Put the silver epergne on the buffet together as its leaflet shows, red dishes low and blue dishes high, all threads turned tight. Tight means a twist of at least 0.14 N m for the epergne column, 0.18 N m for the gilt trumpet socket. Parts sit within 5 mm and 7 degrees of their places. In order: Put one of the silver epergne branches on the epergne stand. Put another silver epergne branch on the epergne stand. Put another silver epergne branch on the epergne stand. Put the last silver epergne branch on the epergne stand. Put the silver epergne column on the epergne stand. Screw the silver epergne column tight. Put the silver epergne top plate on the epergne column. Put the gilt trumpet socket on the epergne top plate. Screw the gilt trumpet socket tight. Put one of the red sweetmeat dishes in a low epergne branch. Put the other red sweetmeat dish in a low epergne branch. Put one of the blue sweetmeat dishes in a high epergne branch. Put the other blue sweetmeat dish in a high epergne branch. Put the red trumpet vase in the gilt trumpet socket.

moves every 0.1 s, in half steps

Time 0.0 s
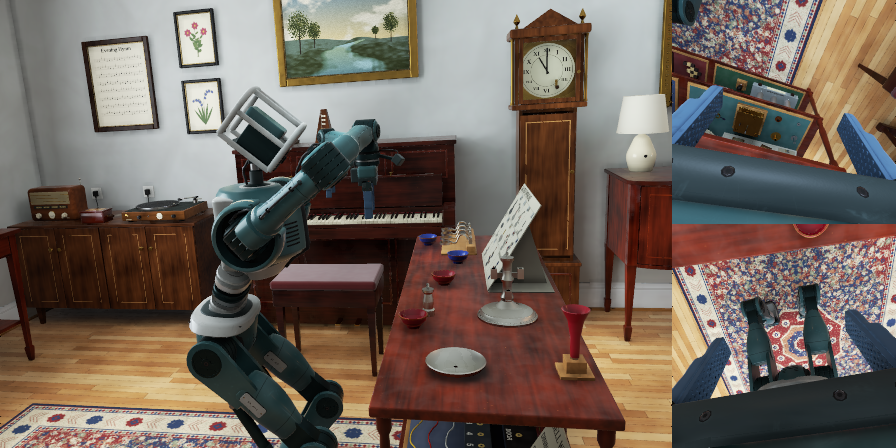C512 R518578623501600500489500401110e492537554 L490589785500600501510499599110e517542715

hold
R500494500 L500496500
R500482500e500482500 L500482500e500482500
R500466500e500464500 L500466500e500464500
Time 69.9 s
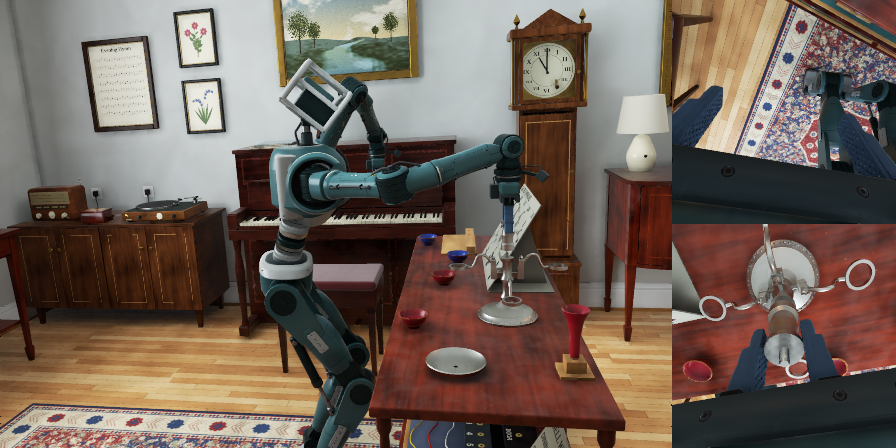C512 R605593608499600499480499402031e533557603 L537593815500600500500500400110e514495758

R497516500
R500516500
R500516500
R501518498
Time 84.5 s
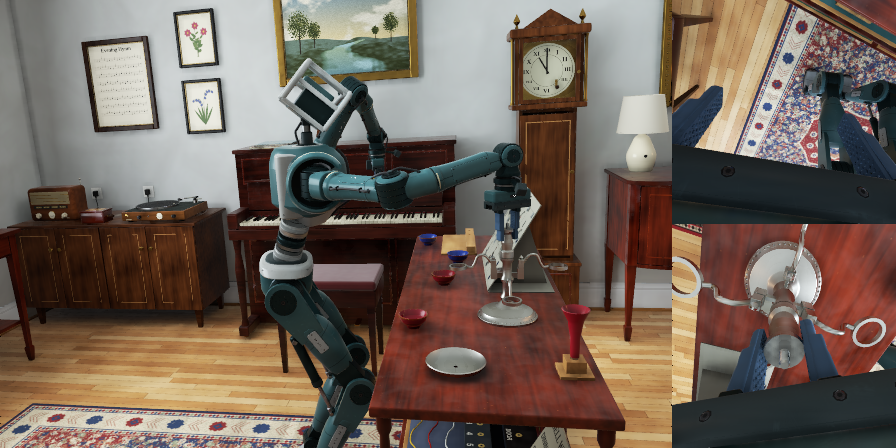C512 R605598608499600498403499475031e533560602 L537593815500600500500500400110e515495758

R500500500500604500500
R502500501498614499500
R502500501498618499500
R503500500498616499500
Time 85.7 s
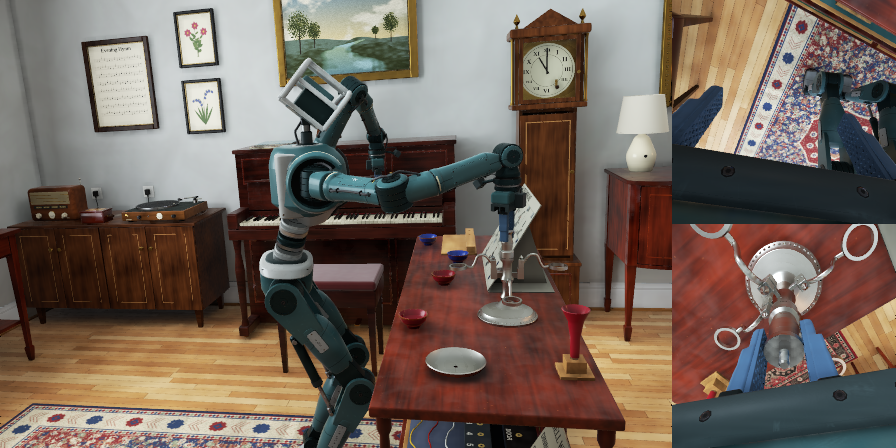C512 R605598608500600500566500575031e533562602 L537593815500600499500499400110e515495759

R502500497496618499500e503496500
R502500497497616500500
R502500497497618500500
R501500498497616500500
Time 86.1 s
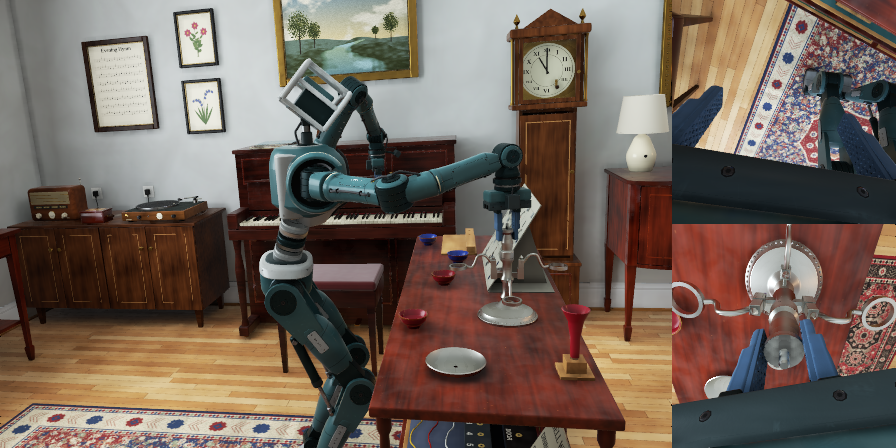C512 R605598608500600499600500499031e533562602 L537593815500600499500499400110e515495758

R501500498497618500500
R501500498499616502500
R501500498500616500500
R501500498500618500500
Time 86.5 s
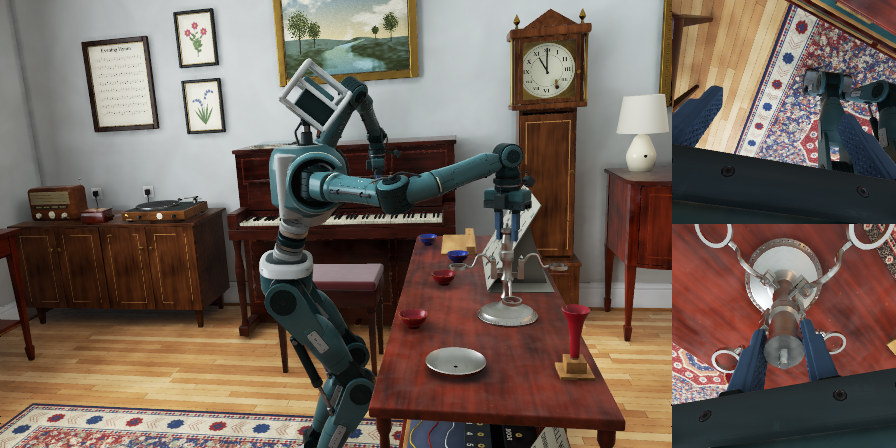C512 R605598608499600499565500424031e533563603 L537593815500600500500500400110e515495758

R501500498498590499500
R501500498498546499500
hold
hold
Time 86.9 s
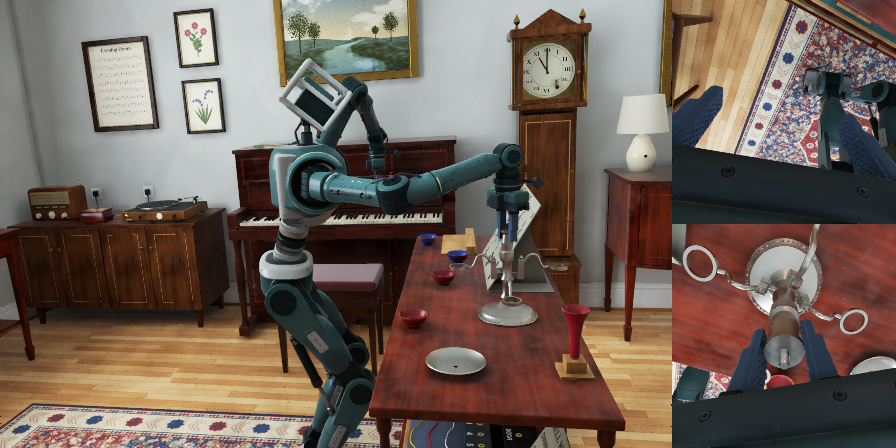C512 R605598608499600499538499408031e533563603 L537593815500600500500500400110e515495758

R501500498500500500510
hold
hold
hold
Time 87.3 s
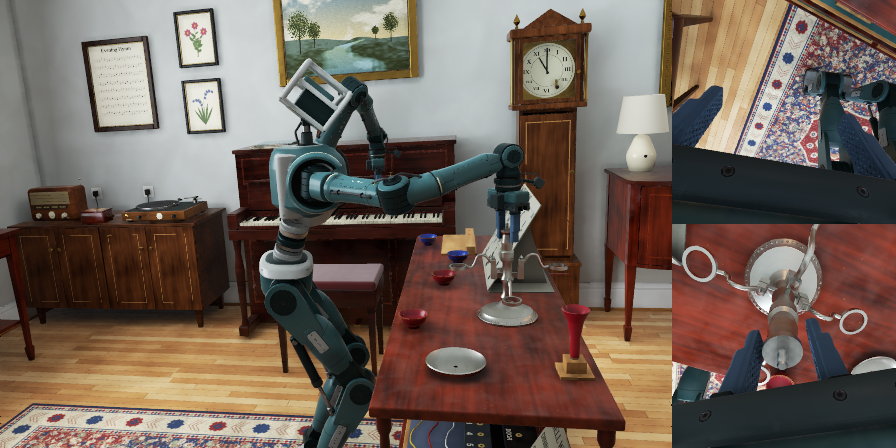C512 R605598608499600499538500408041e534563603 L537593815500600500500500400110e515495758

R500500500498492499500
R498500499500452500500
R498500499500410500500
R500500500502388501500
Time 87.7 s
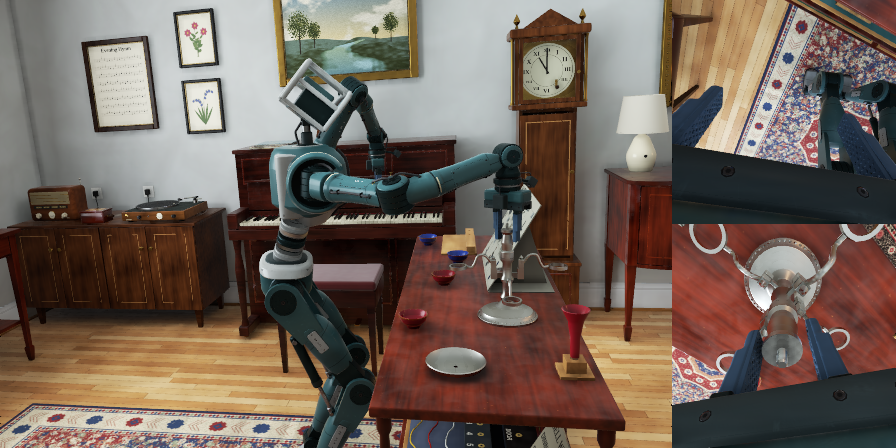C512 R605598608500600499574499433041e533563603 L537593815500600500500500400110e515495758

R502500501500384503500
R500500500499384502500
R500500500500382500500
R500498500502382501500
